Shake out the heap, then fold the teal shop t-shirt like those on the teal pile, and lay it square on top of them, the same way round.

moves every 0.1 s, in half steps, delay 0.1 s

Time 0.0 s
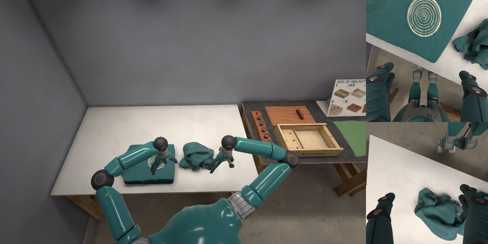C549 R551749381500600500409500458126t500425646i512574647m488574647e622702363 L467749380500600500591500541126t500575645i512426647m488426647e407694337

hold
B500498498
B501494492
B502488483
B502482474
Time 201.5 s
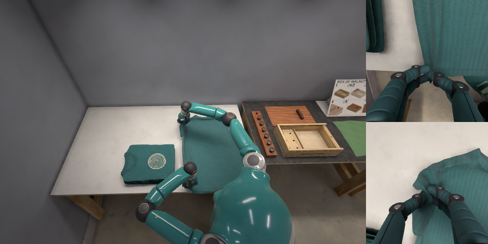C549 R500779490493598521597501524000t500494646i512507648m488511645e572722448 L505786367500600500600500501000t500509644i512499644m488497646e452727314

R552484501493508498500 L527492500
R552488501493506498500 L527494500
R554494503494508500500 L525496501
R555502501494508500500 L524500500
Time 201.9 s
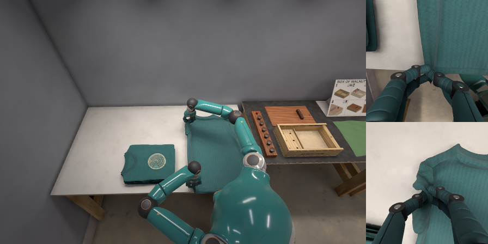C549 R511776491495598517598502518000t500494646i512507648m488510645e582720450 L511785367500600500600500501000t500509644i512499644m488497646e454727318

R555508501493508498500 L524504500
R552514501493508498500 L521508500
R551518503494508500500 L521508500
R551522503494508500500 L521510500
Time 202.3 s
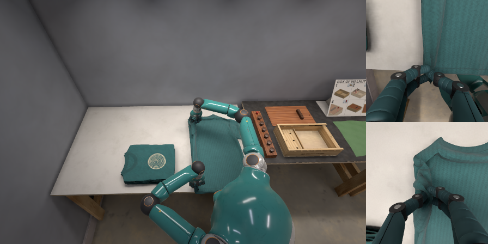C549 R523779491496599513599502512000t500495646i512507648m488510645e592719450 L516786367500600500600500501000t500509644i512499644m488497646e456728321

R548526502492510500500 L521512500
R545532502493510498500 L518514500
R541536501494510500500 L517516501
R533534500496508501500 L514516501
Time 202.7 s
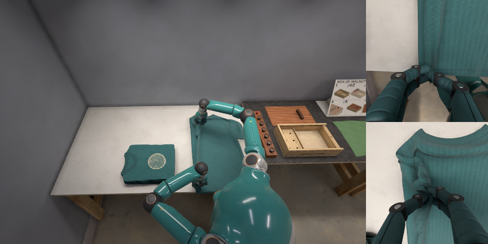C549 R533785491498600509600502505000t500495646i512507648m488510645e599719450 L520789367500600500600500501000t500509644i512499644m488497646e458730324

R525532501496506501500 L511514501
R517526501497504500500 L508512500
R510520502497504500500 L506508500
R506510500 L503504500
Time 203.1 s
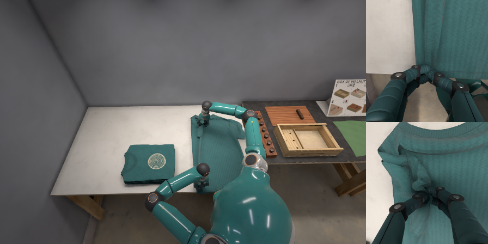C549 R537791491497600507600503501000t500495646i512507648m488510645e602720449 L522791367500600500600500501000t500509644i512499644m488497646e460731325

hold
R500500500
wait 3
R499506501499500499500 L499504499
R496510501497500497500 L496506498
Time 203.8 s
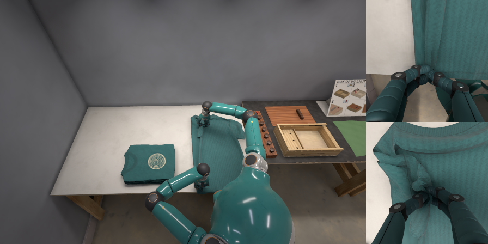C549 R537791491498600506600502501000t500495646i512507648m488510645e601720449 L522792367500600500600500501000t500509644i512499644m488497646e460731325

R494514500496500496500 L494508500
R494512500 L496508501
R497508500499500499500
hold
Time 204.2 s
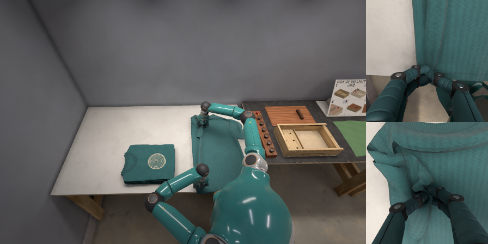C549 R536794491500600504600500501000t500495646i512507648m488510645e599722450 L521793367500600500600500501000t500509644i512499644m488497646e459732324

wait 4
R501500501499500499500t500532477m500479489 L501500499499500499500i500519489m500523486
R504500502497500497500t500523485i500480489m500486493 L504500499500500497500t500479487i500511493m500515491
R506502500497500497500t500501495i500499496m500501499 L506502500500500497500t500497497i500494500m500497498
R508502500499500496500t500483499i500514498m500512501 L506502500499500496500t500512501i500481502m500483501
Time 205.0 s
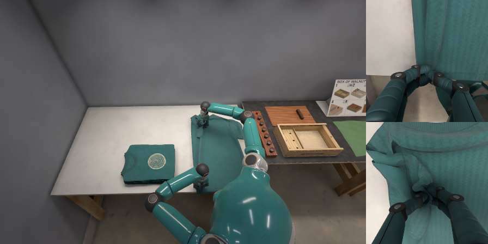C549 R537794491501600503600499501000t500495646i512508648m488510645e598722450 L522793367501600500600499501000t500509644i512498644m488496646e459733324

R508500500499500496500t500480501i500517500m500515502 L507500502499500496500t500516502i500479503m500481502
R507500502499500496500t500479502i500518501m500515502 L506498500500500497500t500518502i500480502m500482501
R506500500499500496500t500491501i500509501m500507501 L507498499502500496500t500508501i500489501m500492500
R506500500497500497500t500498500i500502500m500502500 L506500500t500502500i500497500
